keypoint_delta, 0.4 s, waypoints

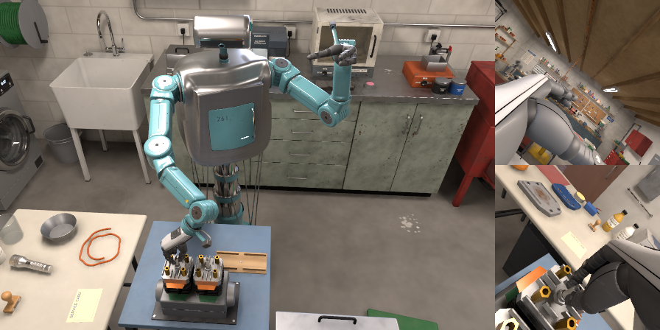R -232 1018 780, -1 100 0, -99 -1 -14, 0, tips 11 36 125, 20 55 126, 7 45 70. L 222 424 1016, -80 -5 -60, -59 27 76, 96, tips 15 12 123, 21 -106 124, 4 -106 125. Base. Camera 2015, 0 62 78, 100 0 0

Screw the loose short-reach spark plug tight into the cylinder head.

R500501501504500501495500500t495498500i505503500m500500499 L500500500 B500500500
